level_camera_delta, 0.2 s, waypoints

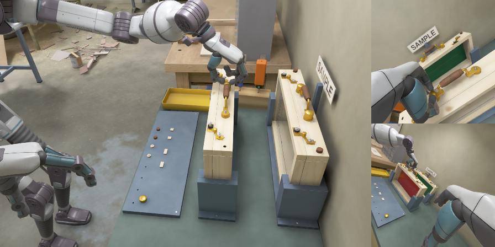R -283 436 361, 27 96 11, 90 -30 33, 119, tips 21 -14 152, 30 130 154, 6 130 155. L 110 513 862, 0 100 1, -98 0 18, 3, tips 24 -41 133, 27 -75 134, 8 -54 93. Base. Camera 783, -4 62 79, 100 6 0

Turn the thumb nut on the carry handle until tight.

R501501499500500500500t500500500 L502506501499548501499t500499500i500499501m500499500 B500500500
